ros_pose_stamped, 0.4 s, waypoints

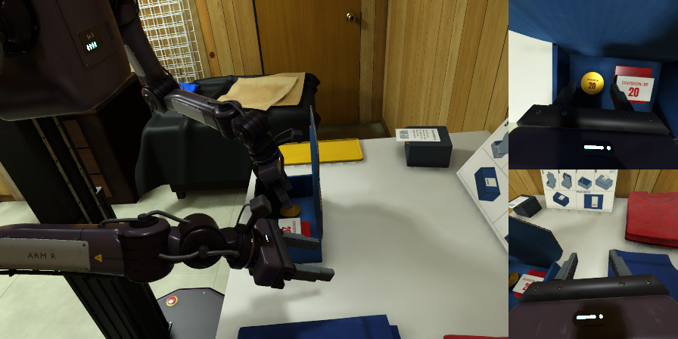R 502 -247 950, 84 21 -50, 24 -97 0, 60. L 448 49 862, 30 0 -95, -1 -100 0, 65. Base. Camera 486 -655 1405, -13 83 -54, 99 6 -15
right_pose: {position: {x: 0.5022, y: -0.2474, z: 0.9495}, orientation: {x: -0.860, y: -0.106, z: -0.496, w: 0.063}}
right_gripper: {position: 0.0601}
left_pose: {position: {x: 0.4479, y: 0.0492, z: 0.8625}, orientation: {x: 0.988, y: -0.005, z: 0.154, w: 0.001}}
left_gripper: {position: 0.0655}
base: {forward: 0.0000, left: 0.0000, turn_left: 0.000}

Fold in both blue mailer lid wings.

right_pose: {position: {x: 0.5021, y: -0.2475, z: 0.9492}, orientation: {x: -0.862, y: -0.105, z: -0.492, w: 0.060}}
left_pose: {position: {x: 0.4368, y: 0.0866, z: 0.9171}, orientation: {x: 0.972, y: -0.005, z: 0.234, w: 0.001}}
left_gripper: {position: 0.0595}
base: {forward: 0.0004, left: -0.0003, turn_left: 0.000}
